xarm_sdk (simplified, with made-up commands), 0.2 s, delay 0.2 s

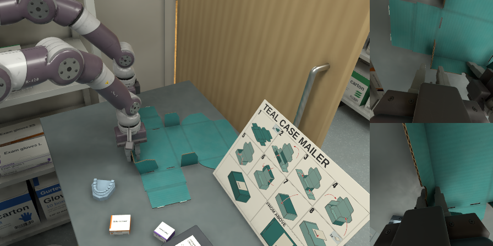R 507 -35 25, 2 0 -100, 98 -18 2, 19. L 541 100 105, -2 1 -100, -15 -99 -1, 28. Base. Camera 266 -808 846, 38 67 -64, 89 -46 4
right.set_servo_cartesian([506.5, -35.3, 24.6, 179.0, -0.3, 79.9])
right.set_gripper_position(168)
left.set_servo_cartesian([541.5, 100.2, 104.9, -179.6, 1.1, -8.5])
left.set_gripper_position(250)
base.move(0.0, 0.0, 0.0)

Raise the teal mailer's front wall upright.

right.set_servo_cartesian([514.0, -36.6, 15.1, 180.0, 0.0, 79.9])
right.set_gripper_position(103)
left.set_servo_cartesian([590.4, 102.2, 112.8, -174.7, -1.5, -33.9])
left.set_gripper_position(464)
base.move(-0.1, 0.1, 0.0)
